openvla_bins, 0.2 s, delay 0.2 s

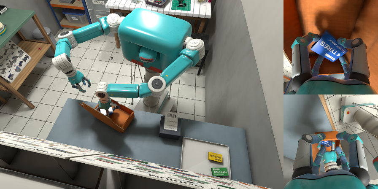R -347 -44 979, 24 56 80, 95 -30 -7, 39, tips 0 -26 124, 27 0 123, 0 26 124, -27 0 124. L -225 106 1040, -7 61 79, 35 76 -55, 49, tips 0 30 122, 41 0 123, 0 -32 123, -41 0 123. Base. Camera 1747, -2 -54 -84

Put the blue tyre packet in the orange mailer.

128 128 128 128 128 128 78 128 128 128 128 128 128 128 128 128 128 128 128 128 131 132 128 128 128 70 128 128 128 128 128 128 128 128 128 128 128 128 128 128 128
